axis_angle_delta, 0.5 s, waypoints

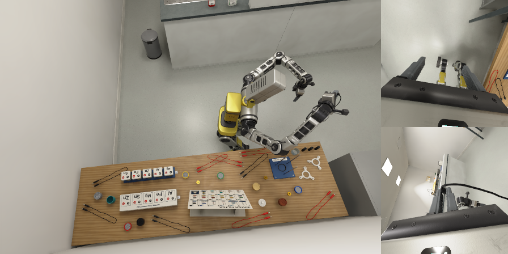R 430 -129 1508, 58 79 -20, 35 -47 -81, 11. L 430 180 1031, 0 0 -100, 0 -100 0, 90. Base. Camera -219 -839 2467, -10 41 -91, 99 13 -5

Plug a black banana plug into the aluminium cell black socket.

right position: -0.1 0.0 0.0; gripper: 0.0
left position: 0.0 0.0 0.0
base: -15.2 -0.2 1.5
